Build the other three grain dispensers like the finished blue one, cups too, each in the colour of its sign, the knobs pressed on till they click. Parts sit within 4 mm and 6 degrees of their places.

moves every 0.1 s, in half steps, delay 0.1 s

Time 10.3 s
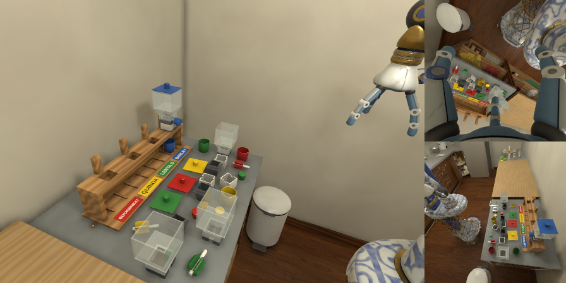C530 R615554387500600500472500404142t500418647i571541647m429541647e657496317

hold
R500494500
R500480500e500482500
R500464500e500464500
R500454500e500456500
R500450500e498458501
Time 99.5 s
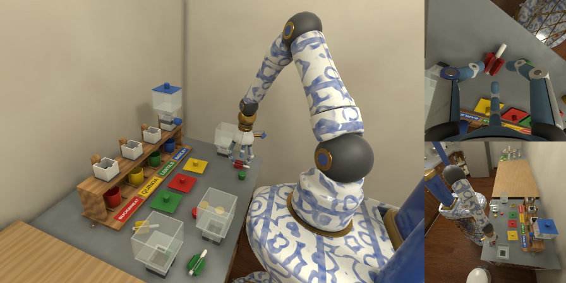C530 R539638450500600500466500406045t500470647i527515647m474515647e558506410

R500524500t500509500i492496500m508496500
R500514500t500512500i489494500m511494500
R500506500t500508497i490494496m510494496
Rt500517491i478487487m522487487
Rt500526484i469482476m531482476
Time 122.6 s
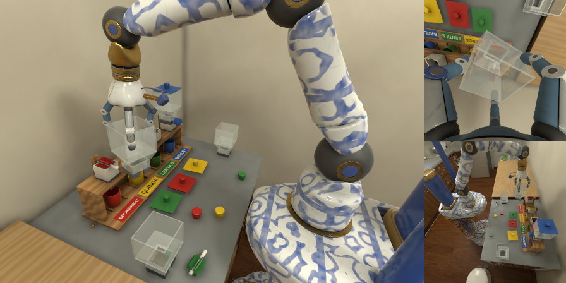C530 R448571376492599506436499423095t500447646i550527647m450527646e531491359

R432476523502466503500
R427480523502470503500
R430488521501478504500
R438498518500486503500
R457508513501492502500
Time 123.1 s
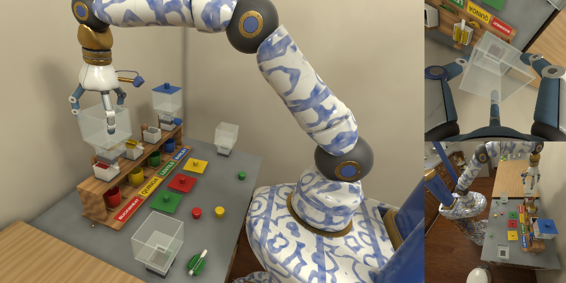C530 R429565382489599504462500407095t500447646i550527647m450527646e516504365

R478514507
R492506503
R498500501
hold
hold
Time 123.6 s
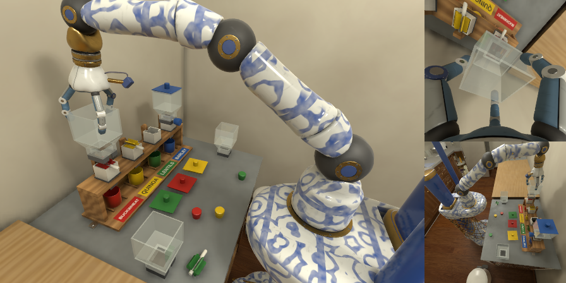C530 R422567384488599504466500406095t500447646i550527647m450527646e509512366

hold
R502502499t500528495i453481487
R502508499500502500500
R502510499
R501508502
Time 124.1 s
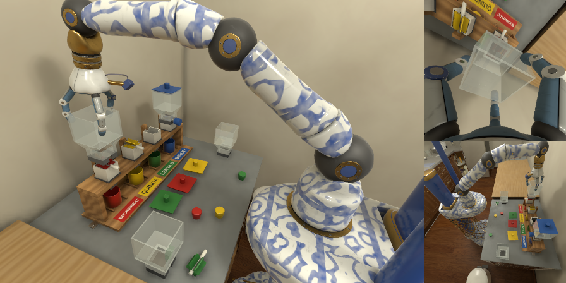C530 R422569384488599504465500406095t500447646i550527647m450527646e510512366

R501508502
R500510500m547479486
R500510500
R502510499
R502508499
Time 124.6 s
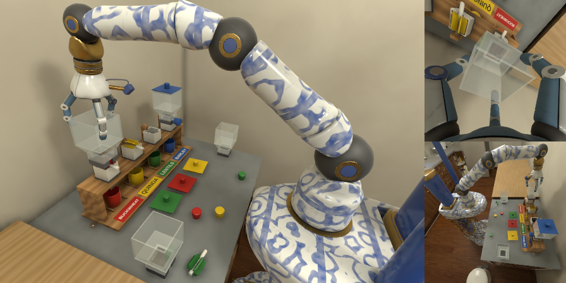C530 R422572384488599504465500406095t500448646i550527647m450527646e510512366

R500508500
R500510500
R501510502
R500510500
R500508500
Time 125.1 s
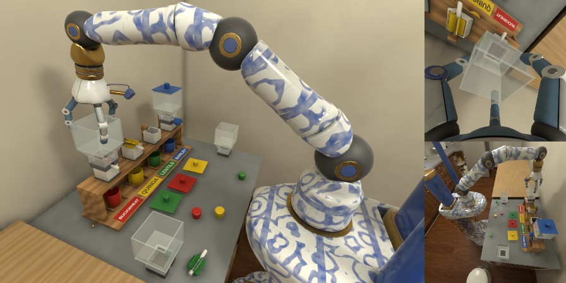C530 R422575384488599504465500406095t500448646i550527647m450527646e510512366

R500508500
R501508502
R500506500
Rt500527495i452481486m548479485
hold
hold
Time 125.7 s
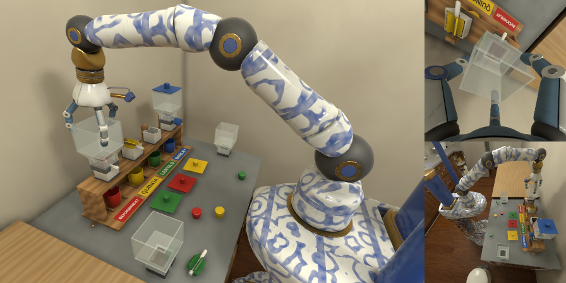C530 R422577384488599504465500406095t500448646i550527647m450527646e510512366

Rt500515499i472488497m528487496
R500502500t500501500i497499500m503499500
Rt500499500i501500500m499500500
Rt500499500i501501500m499500500
Rt500498500i501501500m500501500
R500498500t500498500i501501500m499501500
R502488499t500491500i505504500m495504500
R503474500t500492500i505505500m495505501
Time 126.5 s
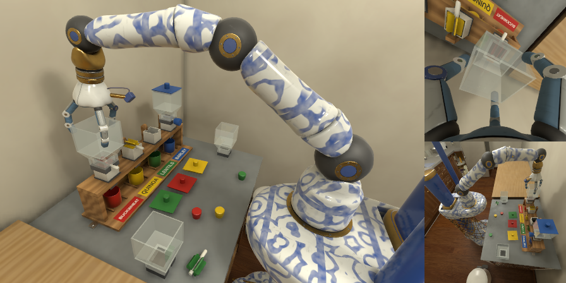C530 R422576384488599504465500406103t500444647i553529647m447529646e510512366

R504454499t500495500i503503500m498503500
R508440497499502498500i499500500m502500500
R520440487499508498500i497499500
R534450476498514501500
R549468465497522502500
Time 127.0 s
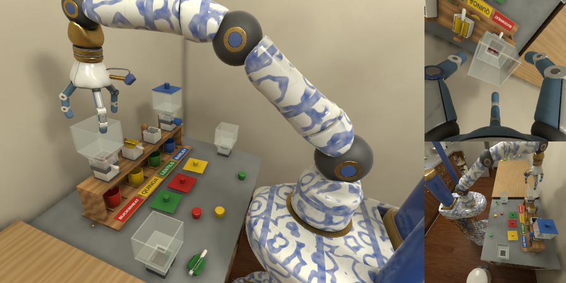C530 R426563382488599504461499408111t500437647i555532647m445532646e512509365

R557488459496530501500e558438468
R555504460496536501500
R551512461496538501500
R547518463496536501500
R545522463496536501500
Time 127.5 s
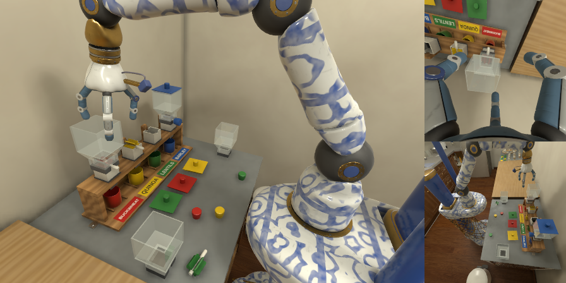C530 R440562371487599505434495425110t500437647i555532647m445532646e527493357

R542526463496536501500
R542528463494536502500
R540530464493538501500
R537532463494538499500
R535536463496536501500
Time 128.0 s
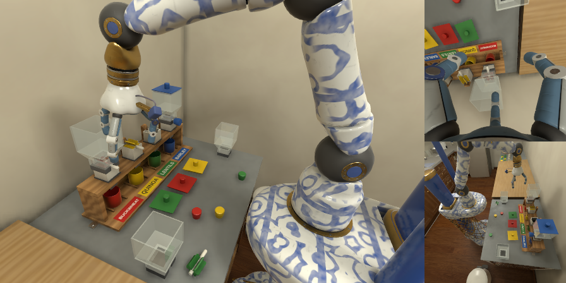C530 R452570361487599504412491453110t500437647i555532647m445532646e537487352

R536538465496536501500
R534538466494536502500
R532540466494536502500
R532542466494538502500
R532542466496538501500
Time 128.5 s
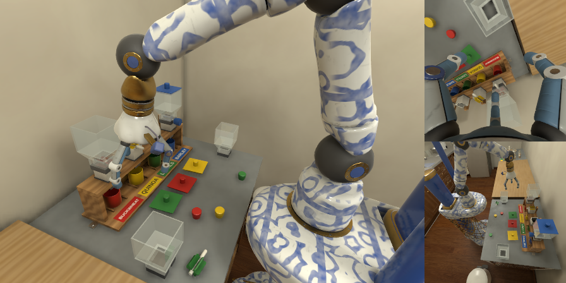C530 R461581351487599504402488487110t500437647i555532647m445532646e543484348

R530542467496536501500
R529544465494536502500
R529548465494536502500
R529550465496534501500t500498500i502501500m498501500
R527550466497526502500
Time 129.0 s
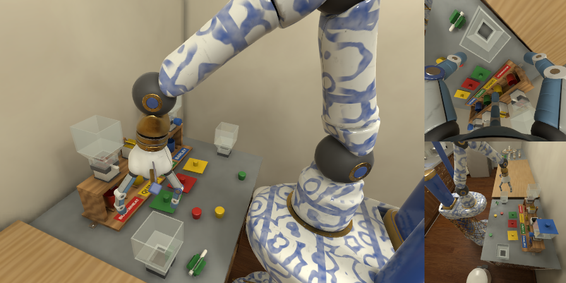C530 R469594341487599504404486523110t500437647i555532647m445532646e543484344

R525548470497516502500
R518536478497508500500
R510524487
R505512494500500500500
hold
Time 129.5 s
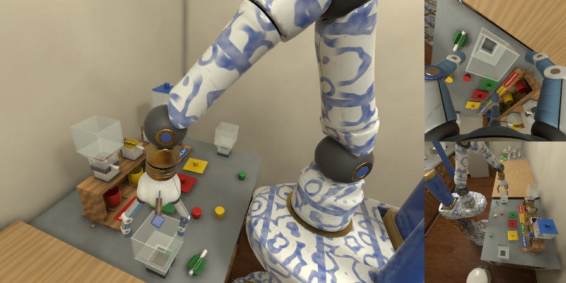C530 R474605335487599504407486534114t500435647i556533647m444533646e541486340

hold
hold
R501510502
R501522502
R500536500
R500544500
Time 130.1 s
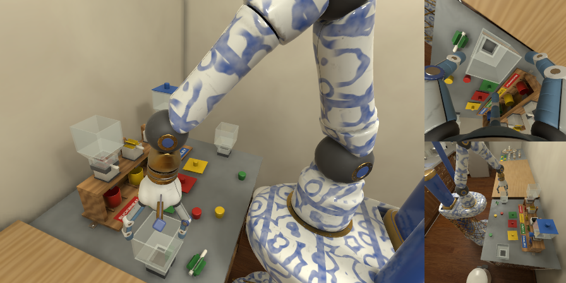C530 R475607335487599504407486534114t500435647i556533647m444533646e539486339

R500544500
R500540500t500504500i498499500m503498500
R500528500t500510500i493496500m508495500
R500516500t500512500i490494500m511494500
R500508500i490494500m510494500
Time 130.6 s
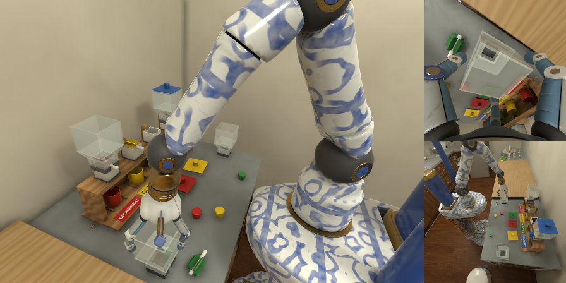C530 R474618335487599504407486534107t500440647i554531647m447531646e532491337

Rt500496500i499500500m502499500
Rt500506500i482491499m518490499
Rt500521498i466481494m534481494
Rt500533495i454475487m546475487
hold
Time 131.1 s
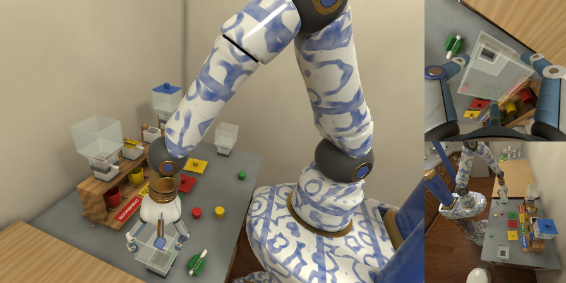C530 R474619335486599504407486534097t500444647i551527646m450526646e531491337

Rm544478486
R501500502t500531494i455478487
R501490502
R501476502i454478487
R498458507
